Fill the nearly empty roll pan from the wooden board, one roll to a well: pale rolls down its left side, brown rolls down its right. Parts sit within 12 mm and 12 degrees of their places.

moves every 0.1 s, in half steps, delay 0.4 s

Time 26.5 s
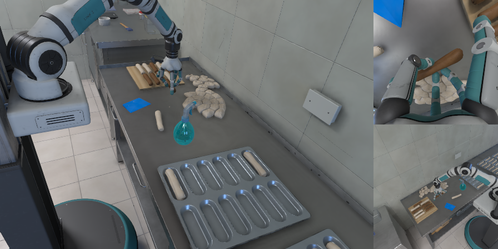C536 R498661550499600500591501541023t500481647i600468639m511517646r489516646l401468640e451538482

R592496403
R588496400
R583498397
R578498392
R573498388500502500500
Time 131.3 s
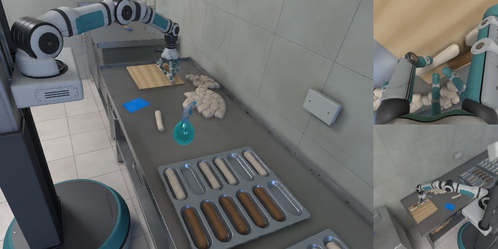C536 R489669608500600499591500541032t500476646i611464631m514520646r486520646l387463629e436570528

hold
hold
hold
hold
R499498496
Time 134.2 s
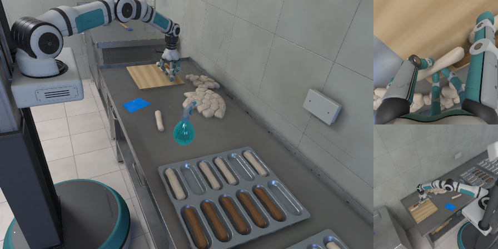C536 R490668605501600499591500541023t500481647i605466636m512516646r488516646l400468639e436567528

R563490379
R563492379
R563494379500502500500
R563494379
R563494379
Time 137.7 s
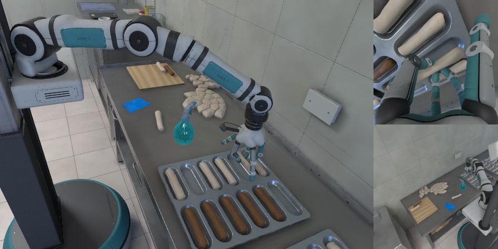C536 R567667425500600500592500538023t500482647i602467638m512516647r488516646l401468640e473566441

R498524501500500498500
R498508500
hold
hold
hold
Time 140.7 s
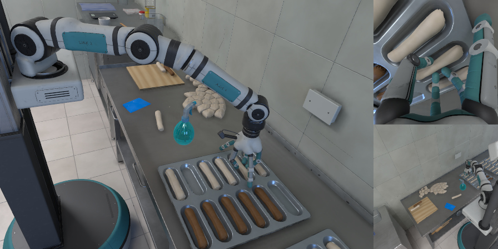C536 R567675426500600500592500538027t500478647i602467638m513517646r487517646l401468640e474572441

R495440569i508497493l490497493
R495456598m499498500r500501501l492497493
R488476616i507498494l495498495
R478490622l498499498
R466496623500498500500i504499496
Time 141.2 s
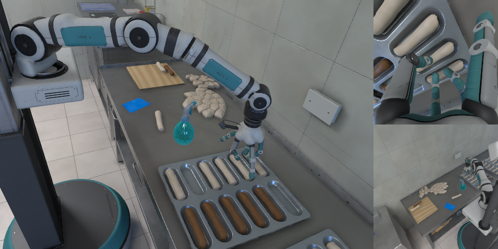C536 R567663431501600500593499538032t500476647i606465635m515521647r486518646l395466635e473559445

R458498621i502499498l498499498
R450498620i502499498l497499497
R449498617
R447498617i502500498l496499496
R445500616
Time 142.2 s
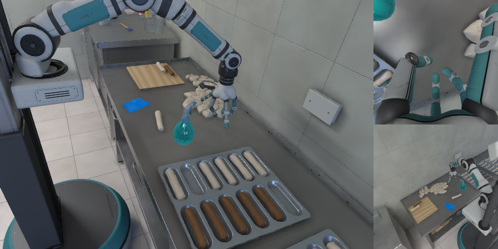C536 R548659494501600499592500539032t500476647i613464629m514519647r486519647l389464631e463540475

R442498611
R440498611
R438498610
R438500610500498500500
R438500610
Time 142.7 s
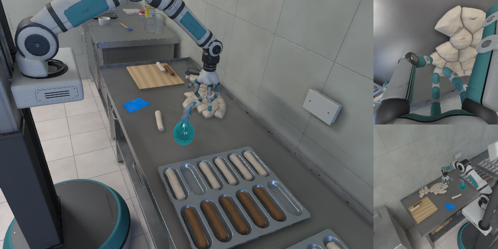C536 R534659522501600499592500540032t500476647i613464629m514519647r486519647l389464631e458538487

R438498610
R436498608
R436498608
R438498608
R442500601502498500500
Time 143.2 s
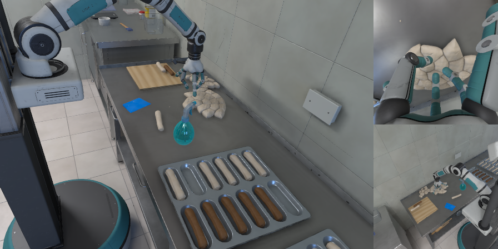C536 R516659555501600499592500540032t500476647i613464629m514519647r486519647l389464631e448540505

R447500592
R454498577
R462498563
R473496545
R482496531
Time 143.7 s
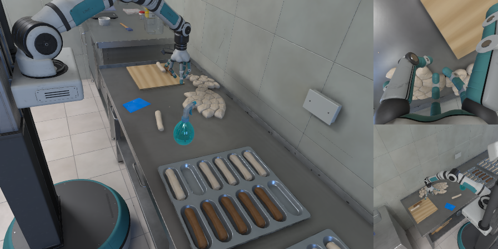C536 R500660584501600499591500541032t500476647i613464629m514519647r486519647l389464631e441548518

R491498512
R498498501
hold
hold
hold
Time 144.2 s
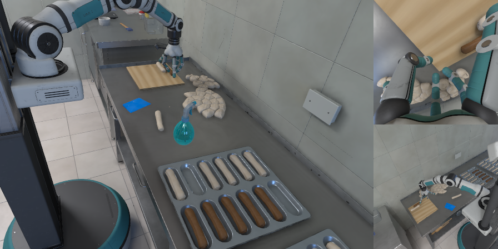C536 R493660598501600499591500541032t500476647i613464629m514519647r486519647l389464631e437554523

hold
R499498496
R499498494
hold
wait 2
B500504500
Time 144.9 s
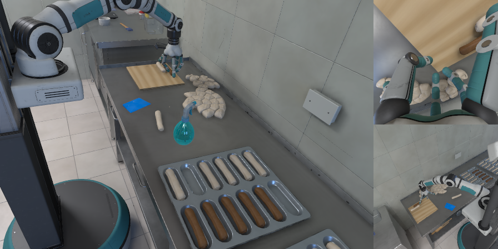C536 R493660598501600499591500541032t500476647i613464629m514519647r486519647l389464631e437554523

B500513500
B500526500
B500538500
B500548500
B500554500
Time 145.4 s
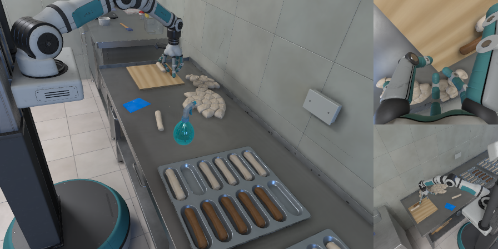C536 R492660599501600500591500541032t500476647i613464629m514519647r486519647l389464631e436554525

B500556500
B500554500
B500550500
B500543500
B500532500
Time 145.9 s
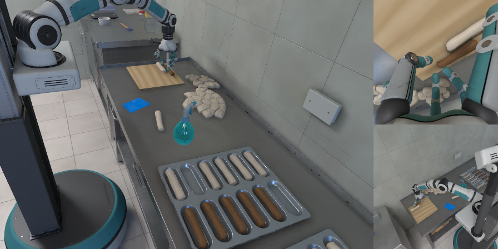C536 R483660620501600499591500541032t500476647i613464629m514519647r486519647l389464631e429554542

B500520500
hold
hold
hold
hold
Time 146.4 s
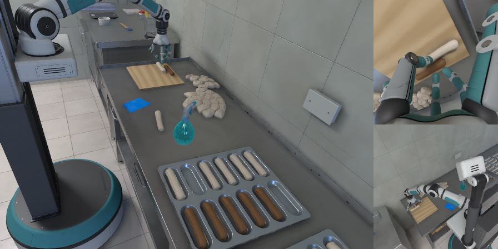C536 R473660641501600499591499541032t500476647i613464629m514519647r486519647l389464631e418554565

hold
hold
hold
hold
R499512498
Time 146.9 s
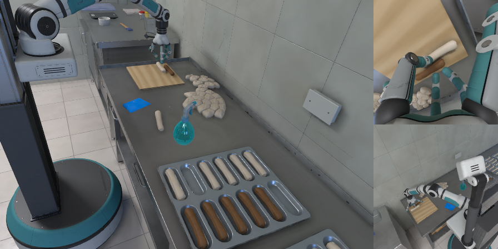C536 R473660641501600499591500541032t500476647i613464629m514519647r486519647l389464631e418554567

R497530497
R497538497
R498536500500502500500
R498534500
R499534498
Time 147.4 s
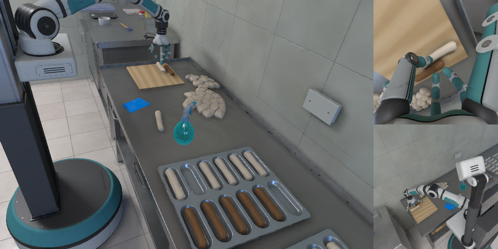C536 R473663641501600499591500541032t500476647i613464629m514519647r486519647l389464631e418556567

R499526496
R499520496
R499512496
R499506498r499502501
hold
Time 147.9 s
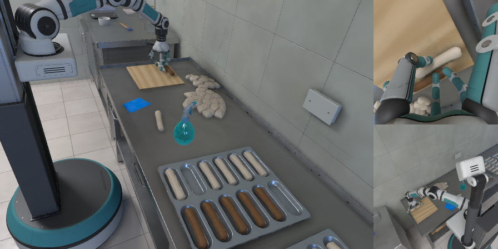C536 R473672641501600499592500540032t500476647i613464629m514519647r486519647l389464631e419562568

Rr498502500
Rt500502500m499499500r501499500l498499498
Rt500505500m497496500r503496500
Rt500505500r503496500
Rt500505500m497496500r503496500
Rt500502499m499499499r501499499
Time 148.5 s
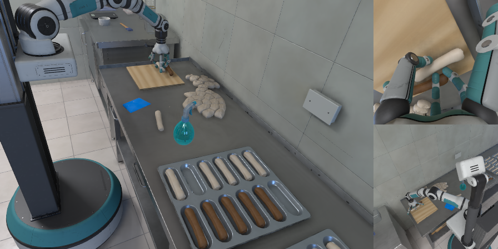C536 R473674641501600499592500540031t500476647i613464629m514519647r486519646l389464631e419564569

Rt500505497i496501504m498497498r502497498l501501501
Ri494501505l503501503
Rt500506498m497496498r503496498l504502503
Ri495501504m497496498l503501503
Ri494502504
Ri494502505l505501503
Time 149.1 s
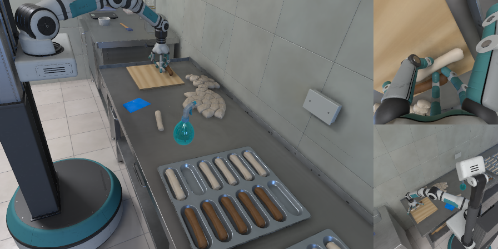C536 R473674641501600499592500540024t500480647i612464630m512517647r488516647l390464632e419564569

R499494498i495502504r502496498l503501502
R499478498i496502503l503501502
R498460491i499501501l504502503
R497450470
R497450446i499500500
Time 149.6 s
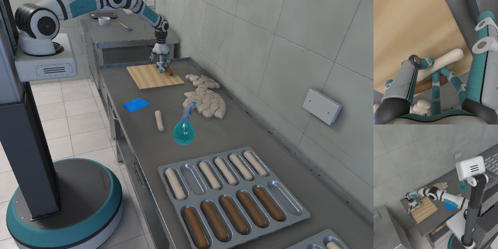C536 R473674641501600499592500540023t500481647i603466637m512516647r489516647l394466635e419564569

R497460413i499500500
R496472390
R494482373i499500500
R494488367
R492492364
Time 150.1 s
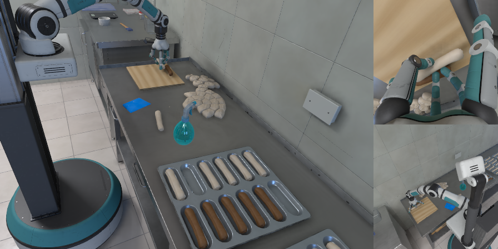C536 R472666636501600500592499540022t500481647i601467639m511516646r489516646l400468639e418551565

R494494367
R494494367
R494494365
R494496365
R494496365498502500500
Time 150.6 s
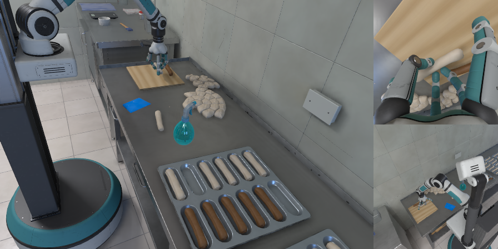C536 R471661600501600500592499540022t500481647i599468640m511516646r489516646l400468640e418526547

R494496367
R494496367
R494498365
R494498365
R496498365
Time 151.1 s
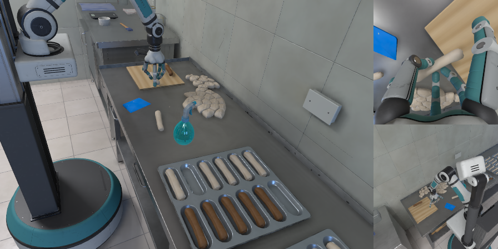C536 R470660568501600500592499540022t500481647i599468640m511516646r489516646l400468640e418516533

R500498366
R502498367
R504498365500502500500
R508498366
R510498367
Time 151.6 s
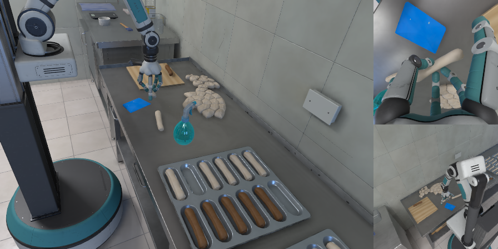C536 R468660532501600500592499540022t500481647i599468640m511516646r489516646l400468640e419510516

R516498366
R520498367
R526498368
R532496370t500505497m499497499r502497499
R538496371
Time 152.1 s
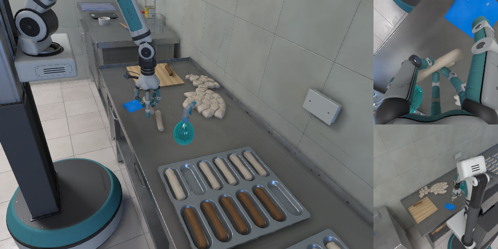C536 R470660493501600501592499539022t500481647i599468640m511516646r489516646l400468640e420509494

R546498373
R551498375498502500500
R557498378
R560496383
R563496386
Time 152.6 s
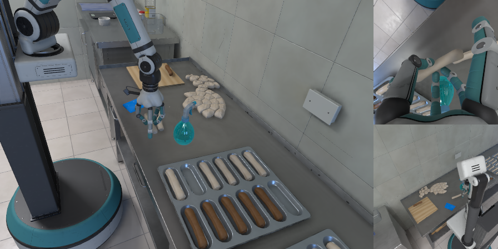C536 R477660462501600501592499539022t500482646i599468640m512516647r489516647l400468640e422513480

R570496390
R578498400
R588498419
R591500438
R579508454
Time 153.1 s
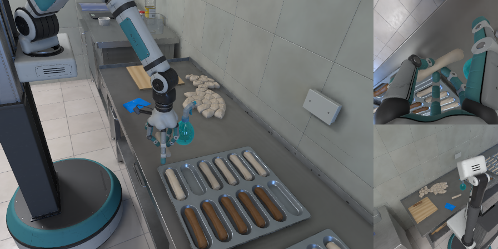C536 R493660430501600501592499538022t500482646i599468640m512516647r489516647l400468640e429526465

R562518466t500504498m498496498r501495498
R536526480
R514528493
R502516499
hold
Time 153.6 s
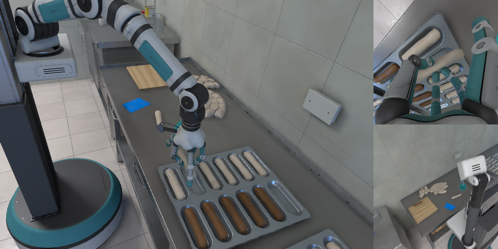C536 R517662408500600501592500538022t500482646i599468640m512516647r489516647l400468640e440554454

hold
hold
hold
hold
R497496503
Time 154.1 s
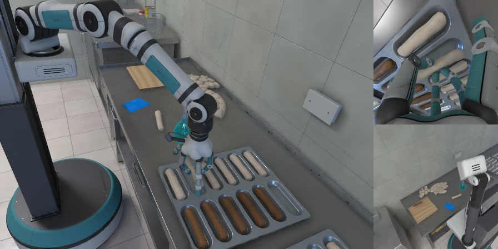C536 R520667406501600500592499538022t500481646i599468640m511516646r489515647l400468640e441559454

Rm499497499r503497498
R497496503
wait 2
R500522500
R502546500
R501546502
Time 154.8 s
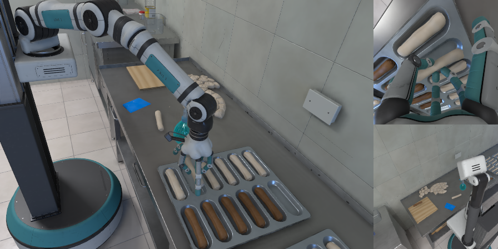C536 R520666407501600500592499538022t500482646i599468640m512516647r489516647l400468640e441559454

R500526502
Rm498497498r501496498
hold
R498498500
hold
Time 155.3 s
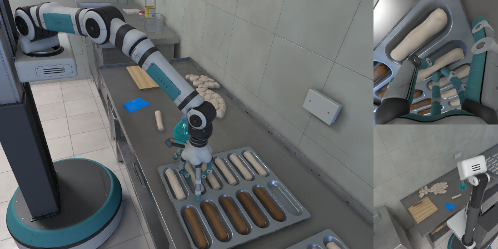C536 R521674407501600500592499538022t500482646i599468640m512516647r490516647l400468640e442565454

hold
Rt500503499m499498499r501497499
Rt500501500m500499500r500499500
Rt500499500m500501500r500501500
Rm501501500r500501500
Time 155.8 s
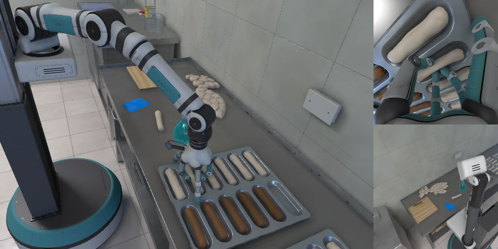C536 R521675407501600500592499538022t500481646i599468640m511516646r489515646l400468640e442566453

Rr499501500
Rt500498500i502499499m501502500r498502500l498499499
Rt500498500m501502500l498499498
Ri502499499m501502500
Rr499502500
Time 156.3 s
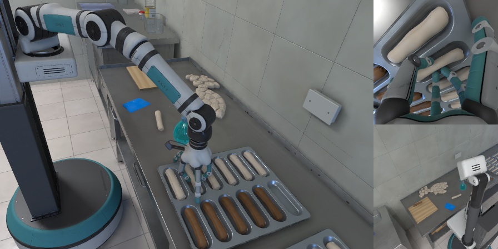C536 R521675407501600500592499538023t500480647i599468640m512516646r489516647l400468640e442566453

Rm501502501
Rl499500500
Rr499502501
Rm502503501
R498494501t500498500m503504501r498504501
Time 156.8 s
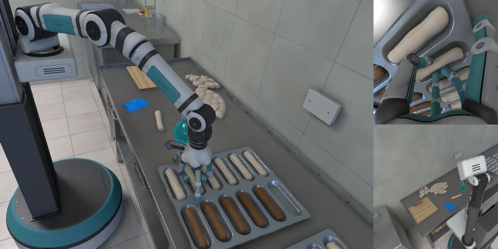C536 R521675407501600500592499538027t500478647i601467638m513517646r487517646l398467638e442566453

R498478501
R495460503m503504501r498504501
R479444511i504499497m500501500r499501500l496499497
R457438522i508498494m499499500r500499500l493497494
R436450534i509497493l492497493
R420470542i508498494l493497494
R410484556
R405492578i503499498l497499497
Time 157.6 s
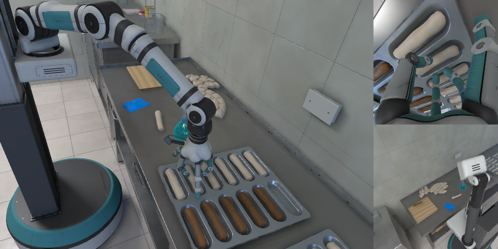C536 R519669408501600500592499538034t500477647i601467638m516521647r485521647l397467638e441558454

R408498599500498502500
R418500614
R429500621i501499498
R433500623i502499498
R438500625i503499497
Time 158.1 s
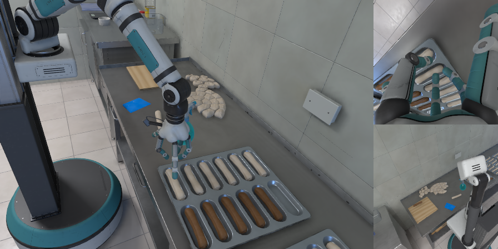C536 R499661421502600500592499538032t500477647i612464630m514520647r486520647l388464630e431532461

R446500627
R454500629502498500500i502500498
R463500633
R473498635
R481498635
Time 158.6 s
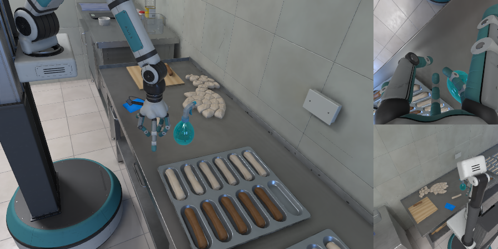C536 R479661456501600499592499539032t500476647i612463630m514520647r486520647l388463629e423514479

R487500635i503499497
R493500636502498500500
R501500638
R505498637
R509500638
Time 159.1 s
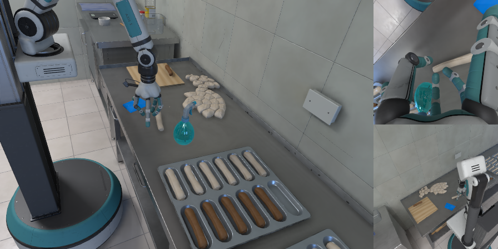C536 R471661492501600499592500540032t500476647i611464631m514520647r486520647l388463629e421509497

R514500637
R518498636
R520498637502498500500
R520500637
R520500635
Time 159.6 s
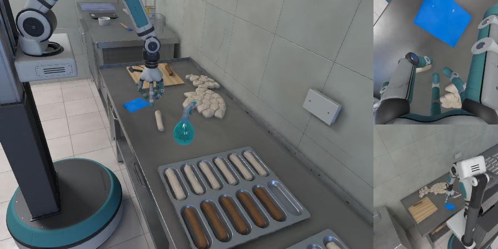C536 R472662528501600499591500540032t500476647i612464630m514520647r486520647l388463629e421512516

R520498635
R520498635
R521500633502498500500
R519500632
R519500632
